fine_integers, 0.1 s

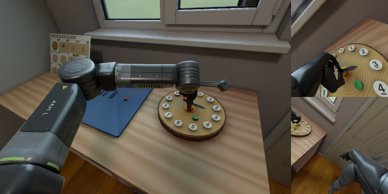R 300 -379 361, 1 0 -100, 100 0 1, 96, tips 15 -12 123, 21 106 124, 4 106 125, -13 107 122, -28 104 102. L 613 103 61, 0 0 -100, -100 -10 0, 4, tips 18 -33 107, 18 -59 108, 7 -45 63, -10 -43 56, -22 -42 51. Base. Head 29 30. Camera 172 42 469, 64 41 -64, 47 -88 -10
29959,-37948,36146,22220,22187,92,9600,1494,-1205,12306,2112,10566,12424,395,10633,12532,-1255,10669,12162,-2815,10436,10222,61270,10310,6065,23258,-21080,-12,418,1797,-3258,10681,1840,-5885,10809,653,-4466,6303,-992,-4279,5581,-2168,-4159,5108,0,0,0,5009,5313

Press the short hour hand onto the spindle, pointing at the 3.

29980,-37952,36140,22219,22186,96,9600,1492,-1200,12307,2113,10562,12425,393,10631,12533,-1256,10666,12164,-2816,10434,10224,61277,10300,5454,23262,-21086,1,0,1884,-4098,10297,2012,-4957,10289,653,-4468,6295,-1003,-4301,5541,-2094,-4074,5179,0,-2,0,4989,5312
